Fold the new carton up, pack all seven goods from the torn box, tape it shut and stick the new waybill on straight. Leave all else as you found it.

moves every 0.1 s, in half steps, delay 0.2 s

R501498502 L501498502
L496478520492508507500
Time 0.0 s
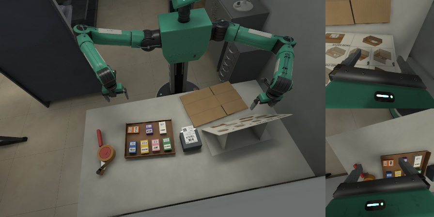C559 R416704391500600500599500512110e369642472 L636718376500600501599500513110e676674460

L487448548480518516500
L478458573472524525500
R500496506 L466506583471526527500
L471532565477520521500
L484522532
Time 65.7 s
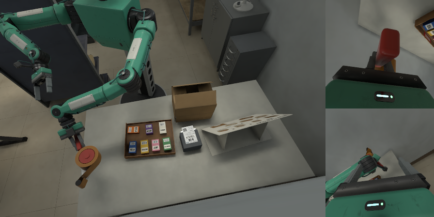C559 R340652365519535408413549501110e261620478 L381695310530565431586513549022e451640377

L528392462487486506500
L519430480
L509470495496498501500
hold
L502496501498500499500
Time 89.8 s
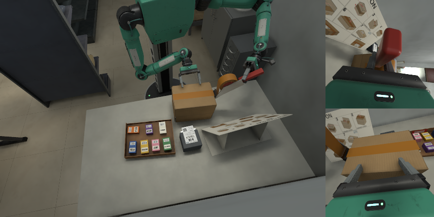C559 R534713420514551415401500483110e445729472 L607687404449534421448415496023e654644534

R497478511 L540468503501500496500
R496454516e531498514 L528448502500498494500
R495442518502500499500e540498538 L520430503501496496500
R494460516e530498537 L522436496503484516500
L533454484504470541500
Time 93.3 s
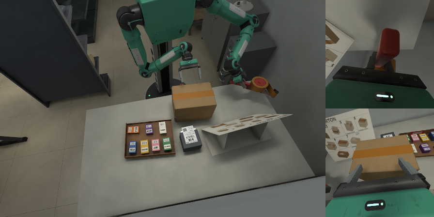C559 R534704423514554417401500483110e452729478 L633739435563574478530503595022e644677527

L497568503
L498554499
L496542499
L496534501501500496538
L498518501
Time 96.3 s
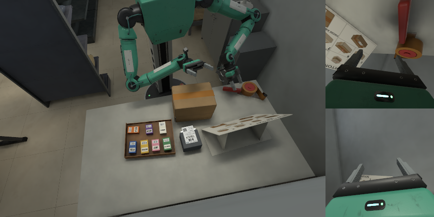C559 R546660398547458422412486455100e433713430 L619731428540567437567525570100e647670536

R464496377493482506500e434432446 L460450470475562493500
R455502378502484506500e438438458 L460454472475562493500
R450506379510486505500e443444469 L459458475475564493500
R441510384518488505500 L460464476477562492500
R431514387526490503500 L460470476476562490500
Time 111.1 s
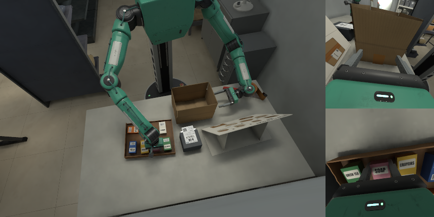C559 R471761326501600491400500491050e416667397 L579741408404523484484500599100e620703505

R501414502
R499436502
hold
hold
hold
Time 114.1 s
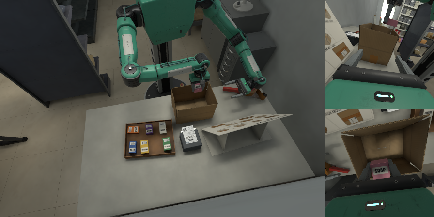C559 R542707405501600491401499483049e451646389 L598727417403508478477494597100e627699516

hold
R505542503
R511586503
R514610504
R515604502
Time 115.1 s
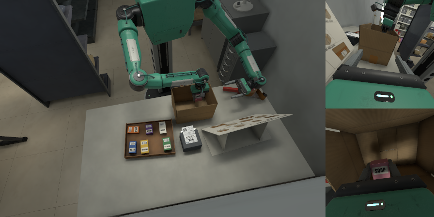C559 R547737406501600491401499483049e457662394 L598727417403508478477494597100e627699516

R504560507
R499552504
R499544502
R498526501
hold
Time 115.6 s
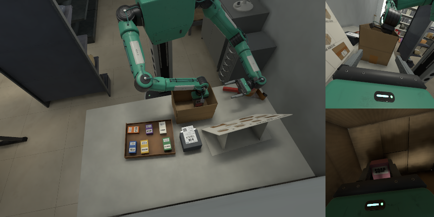C559 R549756408501600491401499483049e461672399 L598727417403508478477494597100e627699516

R498498501
hold
hold
hold
R496498501
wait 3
R498496501500500500510
R498496501500500500508
hold
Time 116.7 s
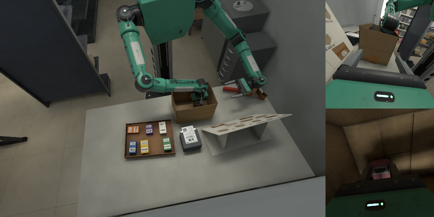C559 R549760408501600491401500483049e461674400 L598727417403508478477494597100e627699516

R496500501
R496478501
R496442501
R491406497e486450475
R480388489e474438468
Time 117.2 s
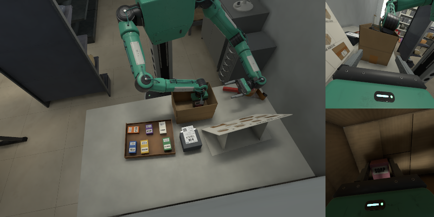C559 R549759408501600491401499483057e461674400 L598727417403508478477494597100e627699516

R473380487e468434468
R472376490
R475370493
R476368497
R465392496495508491500
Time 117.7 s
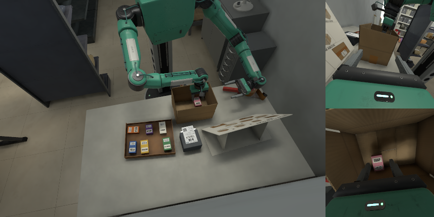C559 R545731406502600491401500483057e454658393 L598727417403508478477494597100e627699516

R443430490483522472500
R425460485475530457507
R418470483473530450500
R422474482475526449500
R423476479478524446500
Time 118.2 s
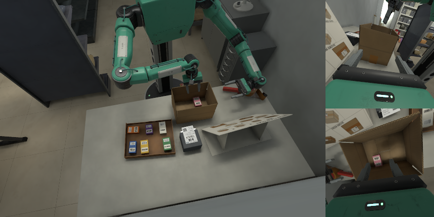C559 R534707403517596479401516495065e435649389 L598727417403508478477494597100e627699516

R424480475479518442500
R423482471478512440500
R424486468480504441500
R425490466484496440500
R428498463485486444500
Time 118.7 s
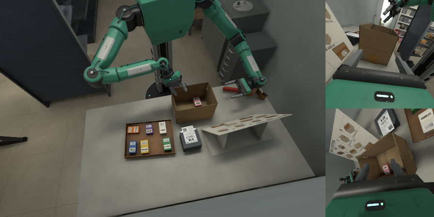C559 R514702397554571455422562504065e394657401 L598727417403508478477494597100e627699516

R433506464490476451500
R439516464492468461500
R442524465497460470500
R445536462501454483500
R446544458505448496500e504494493
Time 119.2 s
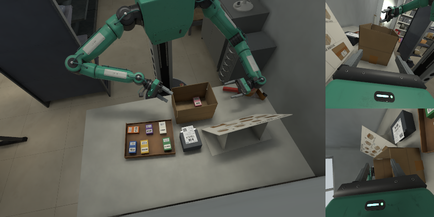C559 R497701387585534460458590488064e362658427 L597727417403508478477494597100e627699516

R456550457508446512500e526490461
R463560461511450530500e541488442
R475562464512460547500e552480430
R480560466509472558500
R487556469506482563500
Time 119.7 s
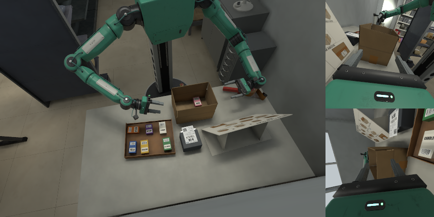C559 R484714376593537502464591478064e363657426 L597727417403508478477493597100e627699516

R491552471502492564500
R496548474498500565500
R498544473495506566500
R501540477490512565500
R503534480487516562500
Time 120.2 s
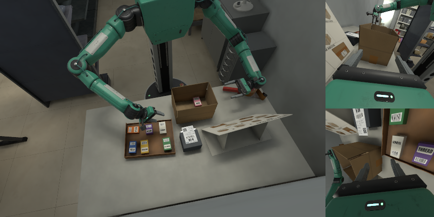C559 R481729368560579517426562475065e378649409 L597727417403508478477494597100e627699516

R506528484484520559500 L499498502
R511526486480524558500e607468447
R510518491482520545500
R506506498490510524500
hold
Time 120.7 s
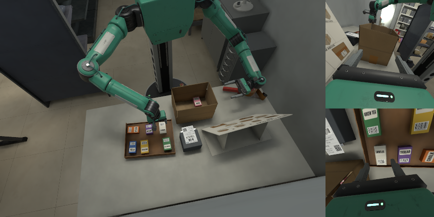C559 R481738362510599501402510485065e400640395 L597727417403508478477494597100e627699516

hold
R499500504
hold
hold
R503500503
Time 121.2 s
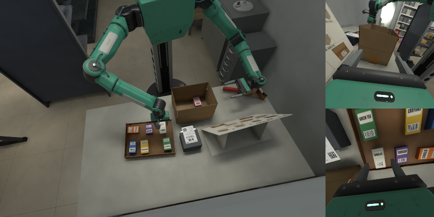C559 R482739361500600496401499489064e406638392 L597727417403508478477494597100e627699516

hold
R501500502
hold
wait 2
Re497516503
Re495522504
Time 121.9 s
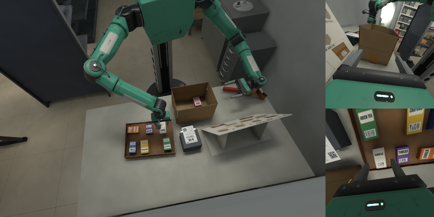C559 R483739361500600496401500489064e407638392 L597727417403508478477494597100e627699516

hold
hold
hold
hold
R501532502500502500500
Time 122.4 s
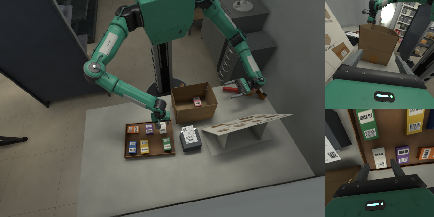C559 R483739361500600496401500489064e405641393 L597727417403508478477493597100e627699516

R501564502500504500500
R501578502
R500566500499502498500
R498558501
R499550502
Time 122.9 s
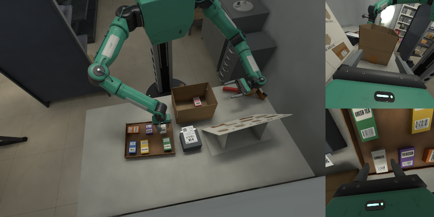C559 R483750361500600497400499491064e409647393 L597727417403508478477493597100e627699516

R499532502
hold
hold
R499498502500500500476
hold
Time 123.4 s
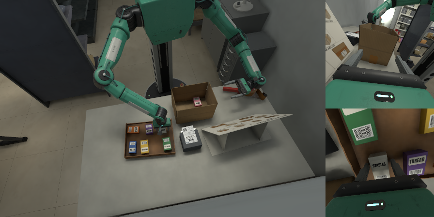C559 R483761361500600497400500491064e411653393 L597727417403508478477493597100e627699516

hold
hold
R499494502
R499480502500500500494
R498460501
R498432501
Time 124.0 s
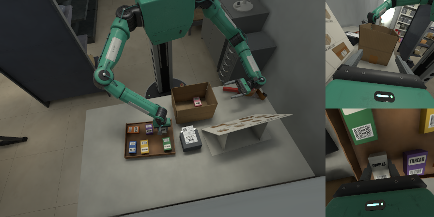C559 R483760361500600497400500491046e411653393 L597727417403508478477494597100e627699516

R499414502
R501438502
R501476502
hold
hold
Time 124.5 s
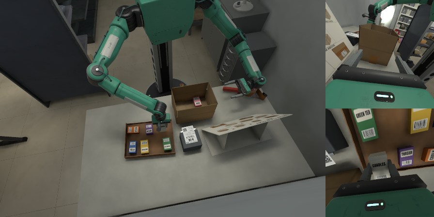C559 R483745361501600496400500492045e406645393 L597727417403508478477494597100e627699516

hold
hold
R496496501
R494496502
hold
hold
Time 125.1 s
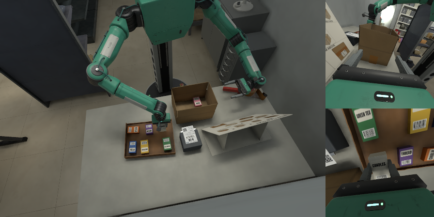C559 R483745361500600497400500492045e406645393 L597727417403508478477494597100e627699516

hold
R487450506e482470503
R477400513500498500500e462440507
R479374521
R491378534500496500500
R510380541
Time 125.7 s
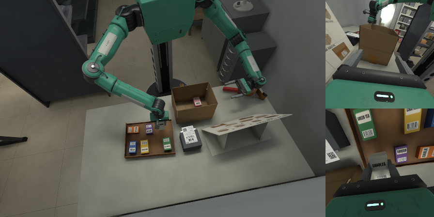C559 R481735362501600496400500491045e402639394 L597727417403508478477494597100e627699516

R527390550501496502500
R545400560
R560414570502496501500e540456486
R575432576502496499500
R585452577
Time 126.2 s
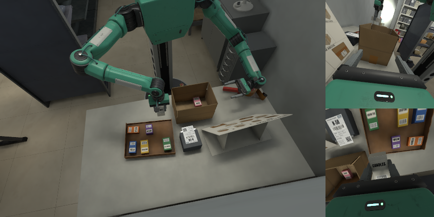C559 R485707373500600496401500488045e397626396 L597727417403508478477494597100e627699516

R592472577500498500500
R597492574500496500500
R600512570
R599526567e611512482
R596540563500498500500
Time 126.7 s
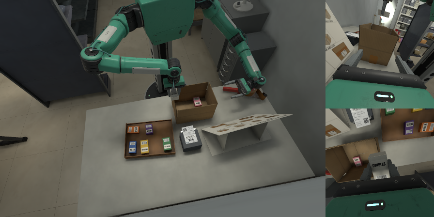C559 R507696392500600496401500485045e416621390 L597727417403508478477494597100e627700516

R587552554499496498500
R547576532
R505596509
R479606498
R476606497e503558503
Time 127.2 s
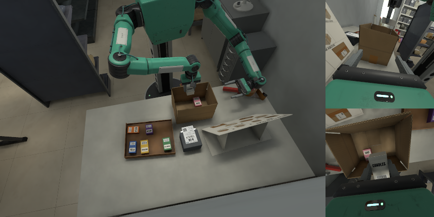C559 R530706406500600496401500483045e442628387 L598727417403508478477494597100e627699516

R479604500
R482600501
R478592504
R478582504
R481570506
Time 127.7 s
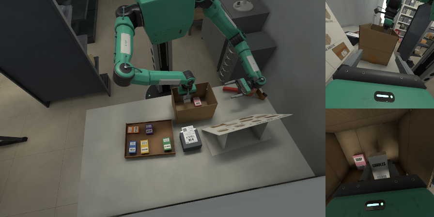C559 R525737406500600497401500483045e442644388 L598727417403508478477494597100e627699516

R489560505e509534508
R495552504e512528507
R498544501
R496526501
hold
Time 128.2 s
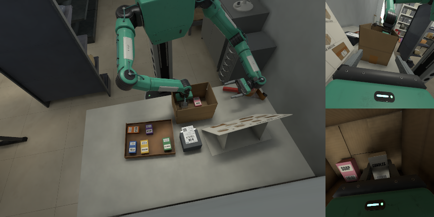C559 R522755407501600496401500483045e443654390 L597727417403508478477494597100e627699516

R499498502
R499498502
R499498502500500500510
R498498501500500500509
hold
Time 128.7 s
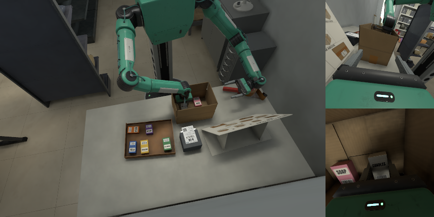C559 R522759407501600496401500483045e443657391 L597727417403508478477494597100e627699516

hold
R498492501
R498460501
R500424500
R512396499e496436487
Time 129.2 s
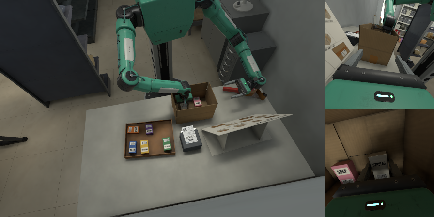C559 R522758407501600496401500483054e443656391 L598727417403508478477494597100e627699516

R522386498
R527376498
R525374499
R521370500e507428496
R513372502500496500500e501426498 Le499500496
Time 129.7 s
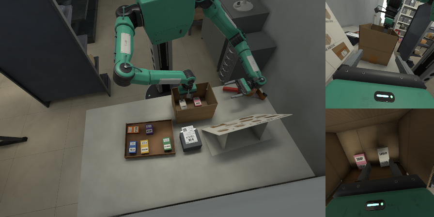C559 R527730406501600496401500483054e443641388 L598727417403508478477494597100e627699516

R494384493497474497500
R468406482493452492512
R434432467493440490500
R406460457493440490500
R388486452493446490500e357496524
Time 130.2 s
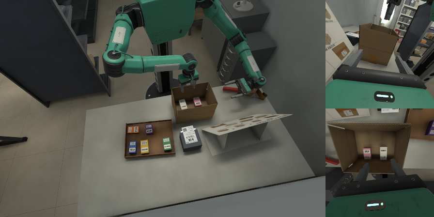C559 R526701403506600494408503461066e437624387 L598727417403508478477494597100e627699516

R383504451493452492500e358502534
R386516454494458493500e366512542
R386526454494462493500e375520550
R387532456494466493500
R387540456494466495500
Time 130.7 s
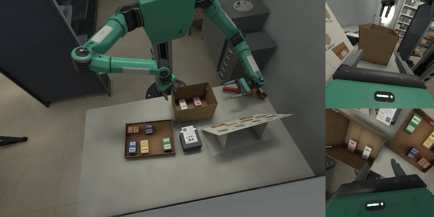C559 R500699392516598492432506427066e401622394 L597727417403508478477493597100e627699516

R389544456494468495500
R391548457496468495500
R394550460496470495500e431520556
R392554461494470495500e443514552
R394556460494470493500
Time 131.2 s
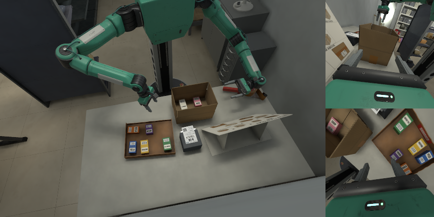C559 R469711379524597495460505409066e373629410 L597727417403508478477494597100e627699516

R399560461494472495500
R399566461494472495500
R402568464494472495500
R402570466496472495500
R409568468496474495500
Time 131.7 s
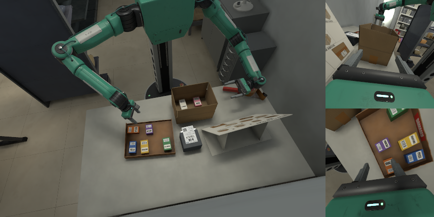C559 R442728368530595497484502401066e361634423 L597727417403508478477494597100e627699516

R444542479495482497500
R479514494
hold
hold
hold
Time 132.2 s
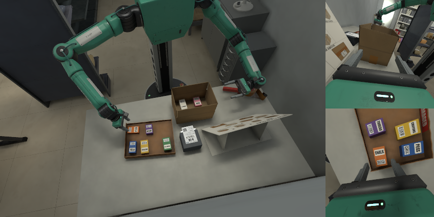C559 R426739362533594500500500400066e359638425 L597727417403508478477493597100e627699516

hold
R502498501
hold
hold
hold
R500532500e518506478
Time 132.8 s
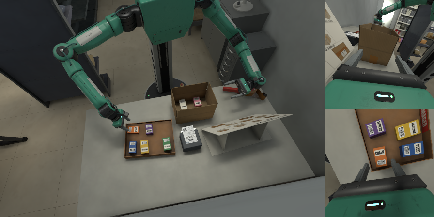C559 R427739362533595500500500400066e359638425 L597727417403508478477493597100e627699516

R500564500500498500500
R499576498
R498566501
R499556502500500500500
R499550504
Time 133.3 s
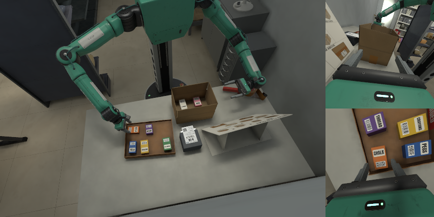C559 R427750362532595500501500400066e363641421 L597727417403508478477493597100e627699516

R501530502
hold
hold
R501496502500500500478
hold
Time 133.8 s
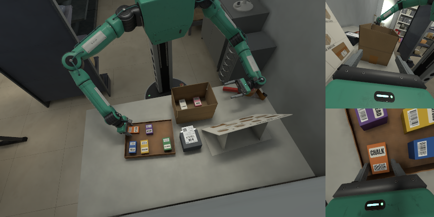C559 R427760362532595500501500400066e367646418 L597727417403508478477493597100e627699516

hold
hold
R499496502
R499480502
R501458502
R501430502
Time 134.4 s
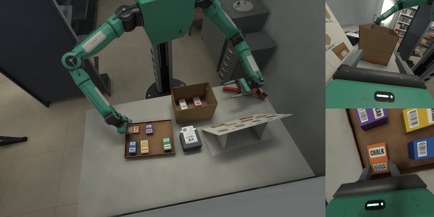C559 R427760362533595501501500400049e367646418 L597727417403508478477493597100e627699516

R501416502
R501440502
R501476502
hold
hold
